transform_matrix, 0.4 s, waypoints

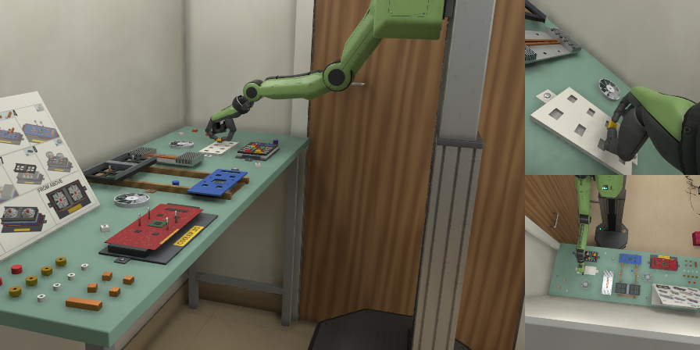R 646 -196 23, 10 -7 -99, 99 0 10, 4, tips 17 33 106, 19 60 108, 7 44 63, -10 42 56. Base. Camera -4 1564 454, 26 -92 -28, -96 -28 3
matrix: 0.005 0.995 0.101 0.646 0.998 0.001 -0.067 -0.196 -0.067 0.101 -0.993 0.023; gripper: 0.004; thumb: 0.017 0.033 0.106; index: 0.019 0.060 0.108; middle: 0.007 0.044 0.063; ring: -0.010 0.042 0.056
base: 0.000 0.000 0.000

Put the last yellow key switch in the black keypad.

matrix: 0.006 0.993 0.118 0.537 0.998 0.001 -0.057 -0.190 -0.057 0.118 -0.991 0.033; gripper: 0.000; thumb: 0.018 0.037 0.104; index: 0.019 0.056 0.106; ring: -0.010 0.042 0.057
